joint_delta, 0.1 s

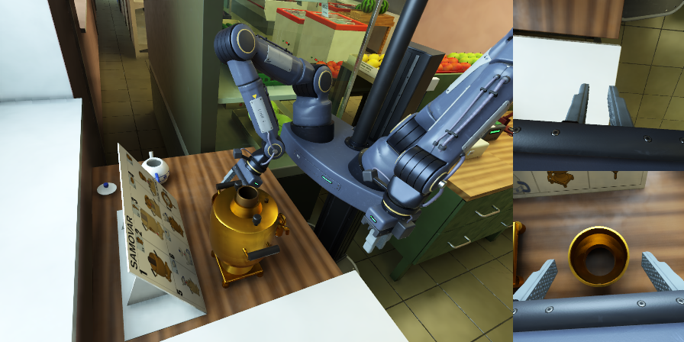R joints -3 68 9 127 -141 60 -25, 418 -122 79, 57 -12 -81, -21 -98 0, 110. L joints 9 10 -11 129 -29 38 81, 308 315 244, -1 0 -100, -98 21 1, 24. Torso joints 573. Base. Camera 834 453 752, -53 -59 -61, -80 58 14

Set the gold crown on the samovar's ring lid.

R511523488467481488497500 B500500500
